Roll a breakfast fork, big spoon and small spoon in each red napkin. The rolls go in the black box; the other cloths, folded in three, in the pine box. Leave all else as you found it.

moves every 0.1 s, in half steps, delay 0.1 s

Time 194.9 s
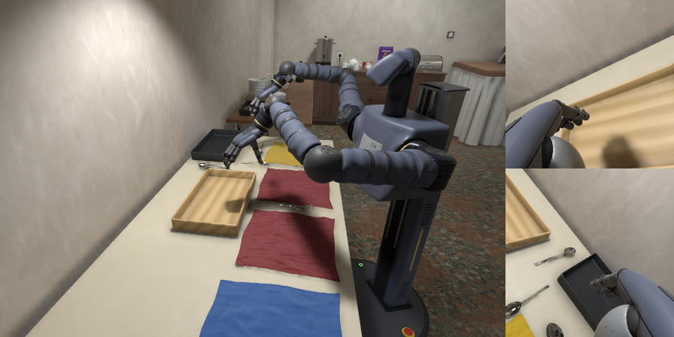C527 R512596595500600500402500481096t515488623i521606624m504606625r487607622l472604602e610560625 L491609488500600500598500519096t515512623i521394624m504394625r487393622l472396602e543578418

hold
L500498500
L500494500
Re503490501 L500488500e500490500
Re503484501 L500484500e500482500
R502502499e503478501 L502480499e499478498
R502502499e503478501 L502476499e499476498
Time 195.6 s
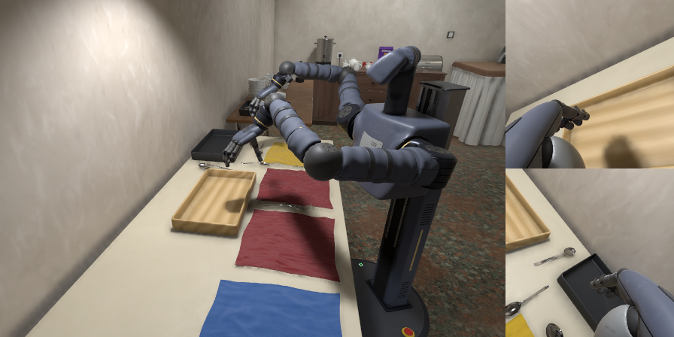C527 R512596595500600500402500481096t515488623i521606624m504606625r487607622l472604602e611558625 L491607488500600500598500519096t515512623i521394624m504394625r487393622l472396602e543576418

Re503472501 L500470500e500470500
Re503470501 L500468500e500466500
Re503466501 L500464500e500462500
Re501462502 L500460500e500460500
Re500460500 L499458498e500458500
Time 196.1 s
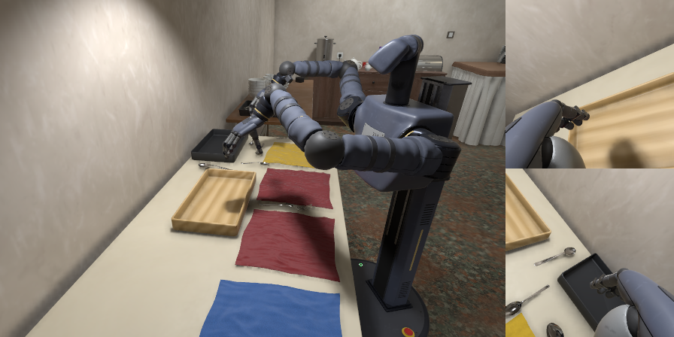C527 R512596595500600500402500481096t515488623i521606624m504606625r487607622l472604602e611551625 L491599488500600500598500519096t515512623i521394624m504394625r487393622l472396602e543568418

Re498460501 L502456499e500458500
Re498460501 L502456499e500458500
Re497458502 L500456500e500456500
Re496458500 L500456500e500456500
Re494460501 L500456500e500458500
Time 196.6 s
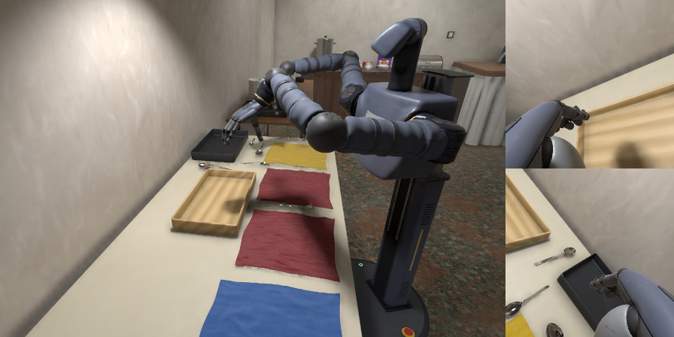C527 R512596595500600500402500481096t515488623i521606624m504606625r487607622l472604602e611540625 L491587488500600500598500519096t515512623i521394624m504394625r487393622l472396602e543556418

Re494460501 L500458500e500458500
Re492460502 L500460500e500458500
Re492462502 L500464500e500460500
Re492466502 L500466500e500466500
Re492472502 L501470497e500472500
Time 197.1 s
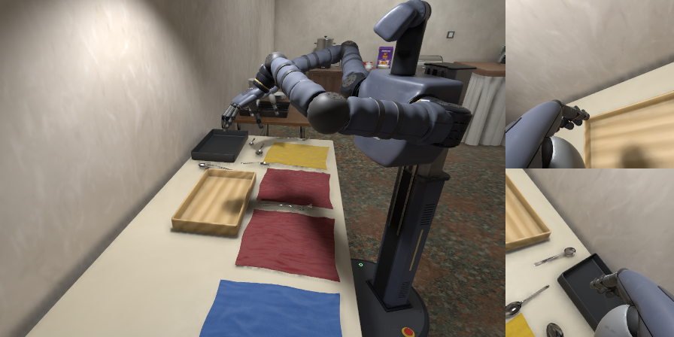C527 R512596595500600500402500481096t515488623i521606624m504606625r487607622l472604602e609529626 L491576488500600500598500519096t515512623i521394624m504394625r487393622l472396602e543545418

Re494478501 L501474497e500474500
R500498500e494482501 L500480500e500478500
Re496486500 L500484500e500484500
L500488500e500490500
hold
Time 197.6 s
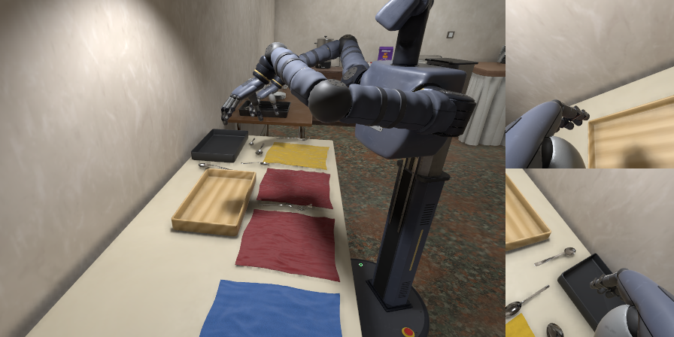C527 R512596595500600500402500481096t515488623i521606624m504606625r487607622l472604602e607524626 L491570488500600500598500519096t515512623i521394624m504394625r487393622l472396602e543539418

L500496500
hold
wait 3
Rr500497501
Ri501500500m501500500r500476499l501488505
Ri502500500m502500500r501442481l505457504
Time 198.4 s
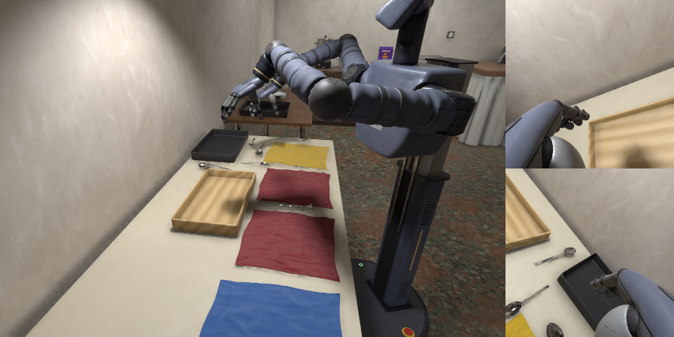C527 R512596595500600500402500481096t515488623i521606624m504606625r487606622l472604602e607523626 L491569488500600500598500519096t515512623i521394624m504394625r487393622l472396602e543538418

Ri502500500r502440455l507437481
Rr502462451l505450456
Rr501489467l503477458
Rr501499488l501498477
Rl500502493
